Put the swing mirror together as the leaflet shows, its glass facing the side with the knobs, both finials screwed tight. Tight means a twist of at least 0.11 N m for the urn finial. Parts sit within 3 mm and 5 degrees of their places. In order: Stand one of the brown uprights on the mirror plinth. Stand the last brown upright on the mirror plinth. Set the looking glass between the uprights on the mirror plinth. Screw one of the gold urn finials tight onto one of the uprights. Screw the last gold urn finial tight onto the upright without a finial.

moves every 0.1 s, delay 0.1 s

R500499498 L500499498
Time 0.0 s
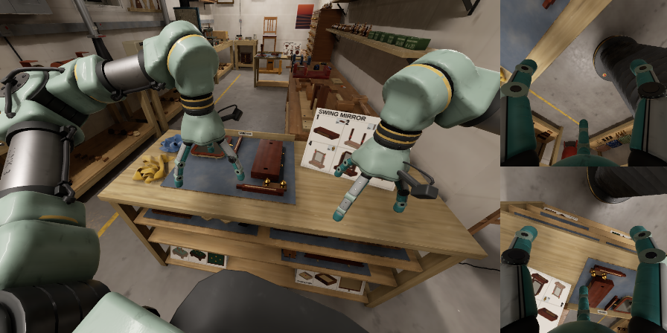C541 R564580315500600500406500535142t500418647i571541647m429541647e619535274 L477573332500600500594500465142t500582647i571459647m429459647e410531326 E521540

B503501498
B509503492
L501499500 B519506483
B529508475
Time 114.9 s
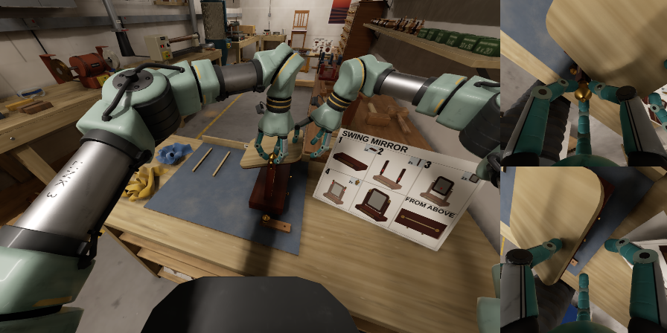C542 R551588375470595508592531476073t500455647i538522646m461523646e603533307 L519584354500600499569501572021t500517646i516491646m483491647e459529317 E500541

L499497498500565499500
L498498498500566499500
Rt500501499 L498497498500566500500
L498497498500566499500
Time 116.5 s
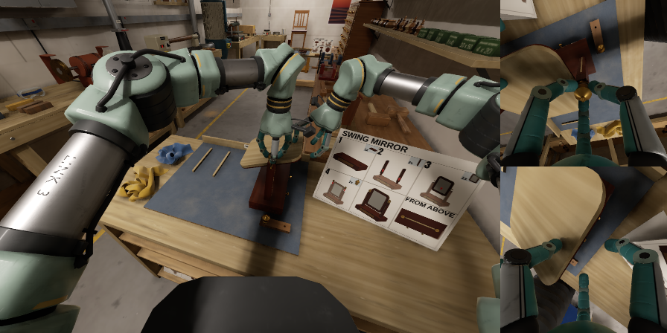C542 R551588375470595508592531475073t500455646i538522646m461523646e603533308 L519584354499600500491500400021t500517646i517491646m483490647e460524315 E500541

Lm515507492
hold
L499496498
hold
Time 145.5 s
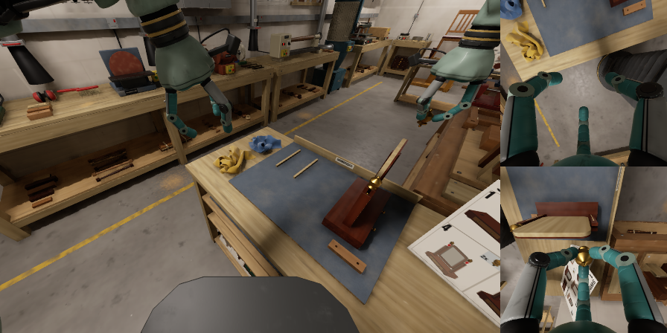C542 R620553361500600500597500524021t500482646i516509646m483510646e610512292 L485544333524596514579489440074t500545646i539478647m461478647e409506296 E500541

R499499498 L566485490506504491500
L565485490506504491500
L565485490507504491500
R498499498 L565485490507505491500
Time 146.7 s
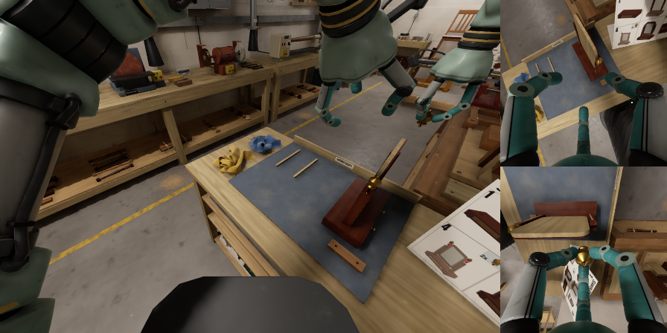C542 R620553361500600500597500523021t500482646i516509646m483510646e610513293 L556535329554579529565484425074t500545646i539478647m461478647e458506307 E500541

R498500498 L546542519506503493500
L546544520506502494500
L546545520506502494500
R498499497 L546545520506502494500
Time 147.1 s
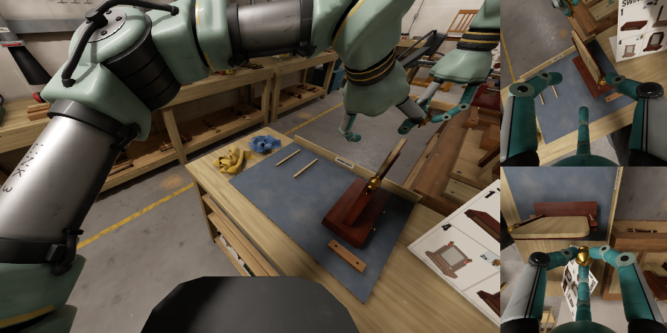C542 R620554361500600500597500523021t500482646i516509646m483510646e610513293 L571548335560574532561484423074t500545646i539478647m461478647e467515310 E500541

L543544518505502494500
L537544516505502495500
R498499498 L527541512504501496500
L516539509503501497500
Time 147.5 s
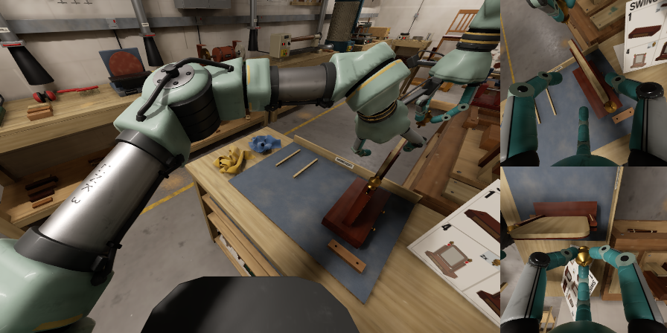C542 R620554361500600500597500523021t500482646i516509646m483510646e610513293 L587563342565568534558485420074t500545646i539478647m461478647e479528312 E500541

R498499498 L505531507
L496524507501500499500
R498500497 L490514508
L486507510
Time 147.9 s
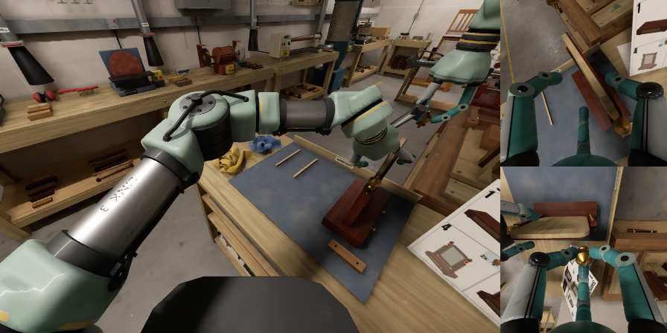C542 R620554361500600500597500523021t500482646i516509646m483510646e610513293 L591577346567565535557486419074t500545646i539478647m461478647e481538314 E500541

R499501498500499500500 L485502513
R499503499 L484501514
R500511502500496500500 L484502514
R502522506500494500500 L484503514
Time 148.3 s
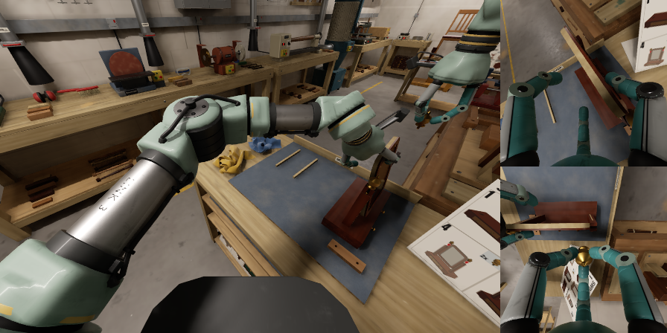C542 R620555361500600500597500524021t500482646i516509646m483510646e611514293 L586578351567565536557486419074t500545646i539478647m461478647e477540316 E500541

R505535511500490500500 L485506513
R506544514500488500500 L485508512
R506545513500488500500 L486510512t500499501
R504540509500491500500 L487511510
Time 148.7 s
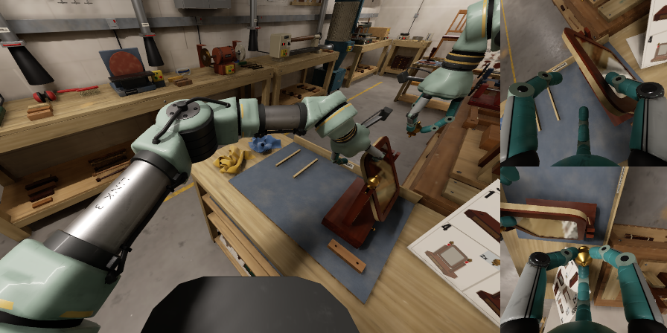C542 R622566365500600500594500533021t500482646i516509646m483510646e612520296 L582580355567565536557486419074t500546646i539478647m461478647e474542317 E500541

R502528504501494500500 L488511509
R500517500 L489510507t500498500
L493507503
R498501498
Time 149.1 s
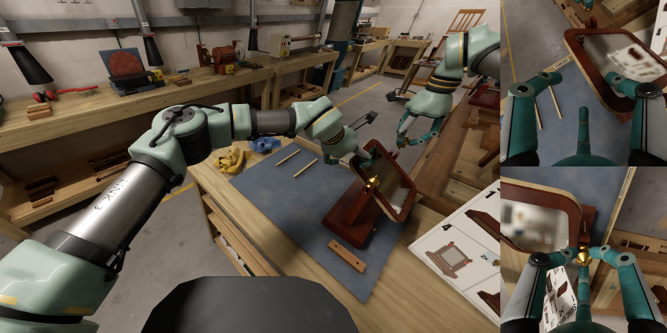C542 R624578368500600500591500542021t500482646i516509646m483510646e613527297 L578584359567565536557486419074t500546647i539478647m461478647e470545318 E500541

L498500499
L498499499
Lt500498499
hold
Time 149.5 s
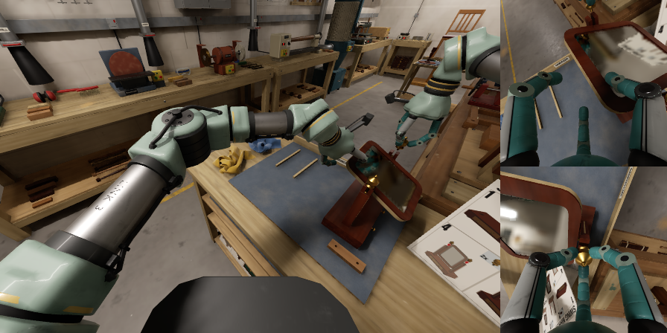C542 R623579368500600500591500542021t500482646i516509646m483510646e613527298 L578586360567565536557486419074t500545647i539478647m461478647e470546319 E500541

hold
L497498498
R497498497 L496498498
Lt500499500
L497498498t500500499
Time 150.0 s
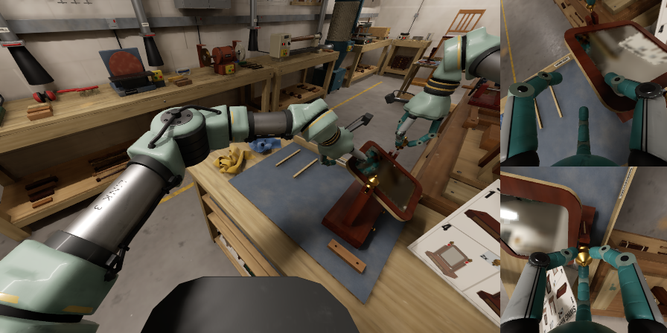C542 R623579368500600500591500542021t500482646i516509646m483510646e614527297 L577586360567565536557486419073t500544646i539478647m461478647e469545319 E500541

Lt500501500
Rt499513494m519491489
R498498497
hold
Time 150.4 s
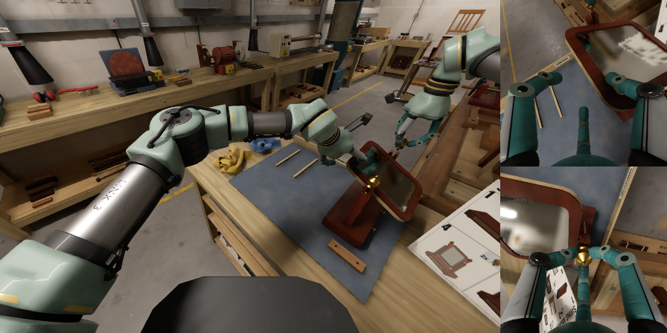C542 R623579368500600500591500542021t500482646i516509646m484509646e614527297 L577585359567565536557486419074t500546646i539478647m461478647e469545319 E500541

Lt500499500
L498499499
L497500500t500498501
L496502500
L497502500t500498500
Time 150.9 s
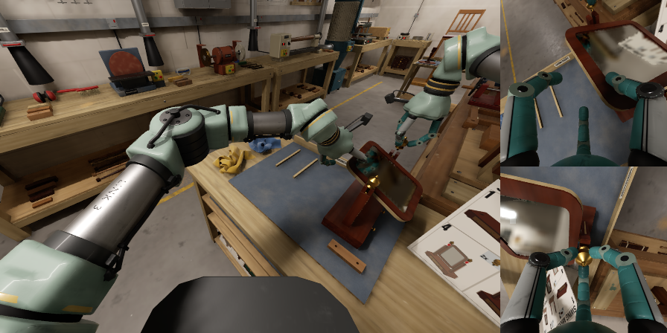C542 R623578368500600500591500542021t500482646i516509646m484510646e614527297 L577586360567565536557486419074t500545647i539478647m461478647e469546319 E500541

hold
hold
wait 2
R498498499
R498499499
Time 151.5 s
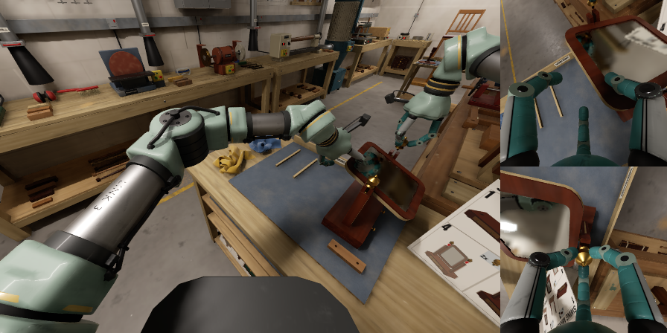C542 R623578368500600500591500542021t500482646i516509646m484510646e614527297 L576586360567565536557486419074t500544647i539478647m461478647e469546319 E500541

R497501500
R497503500
R497504499 Lt500500499
R498504498
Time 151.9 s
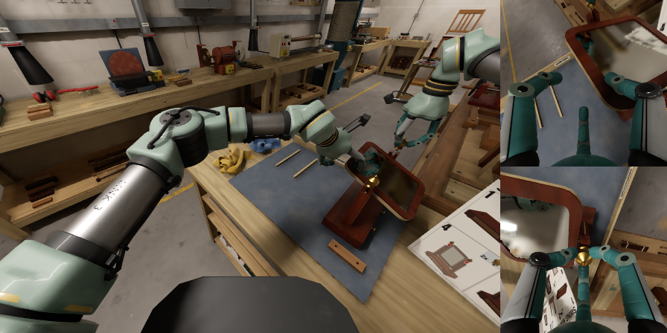C542 R623580368500600500591500542021t500482646i516509646m484510646e613528298 L576586360567565536557486419074t500544647i539478647m461478647e469546319 E500541

R498505498
R499505498 Lt500500501
R499505498
R499505498
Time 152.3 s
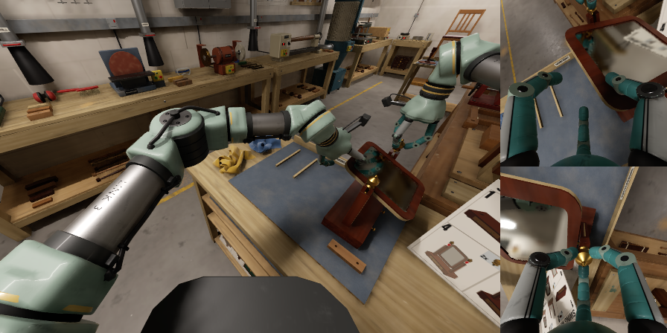C542 R623581369500600500591500542021t500482646i516509646m484510646e614529298 L576586360567565536557486419074t500545646i539478647m461478647e469546319 E500541

R498504498 Lt500499500
R498502498
R498498498
Lt500499500
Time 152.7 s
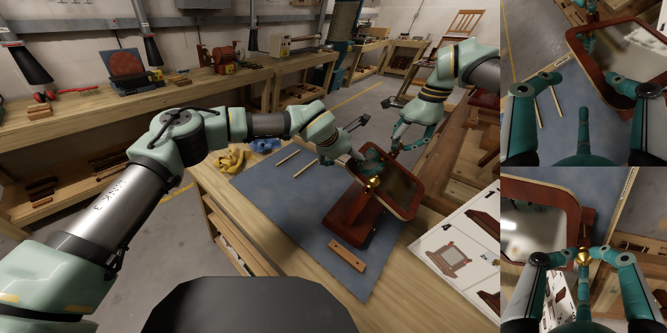C542 R623583369500600500591500542021t500482646i516509646m484510645e614529298 L577586360567565536557486419074t500545647i539478647m461478647e469546319 E500541

hold
hold
hold
Rt499514494i482491490m518491490
R498498497500508500500
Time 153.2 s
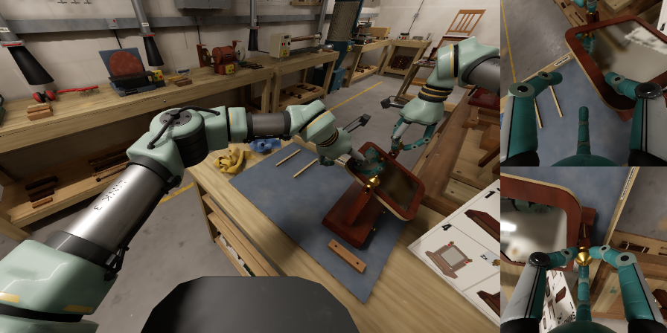C542 R623583369500600500591500542021t500482646i516509646m484510645e614529298 L577586360567565536557486419074t500545647i539478647m461478647e469546319 E500541

R498498498500528500500
R498498498500549500500 Lt500499499
R498499498500562500500
R498499498500565500500
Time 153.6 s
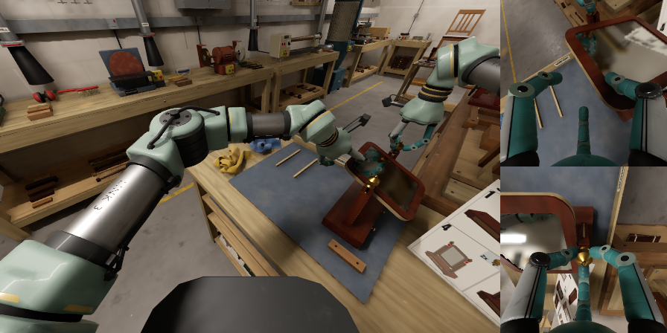C542 R623583369500600500599500516021t500482646i516509646m484510645e614529298 L576586360567565536557486419074t500545647i539478647m461478647e469546319 E500541

R499498497500566500500
R499498497500566500500 Lt500499500
R499498498500566500500
R498499498500566500500
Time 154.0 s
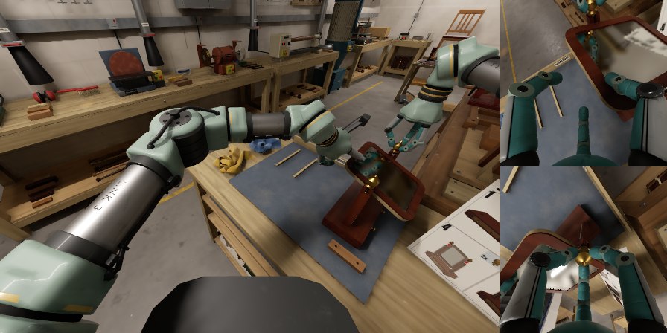C542 R623583368500600500581500441021t500482646i516509646m484510645e614530298 L576586360567565536557486419074t500545646i539478647m461478647e469546319 E500541

R498498498500566500500 Lt500499501
R498498497500566500500
R498498497500566500500
R498498497500566500500
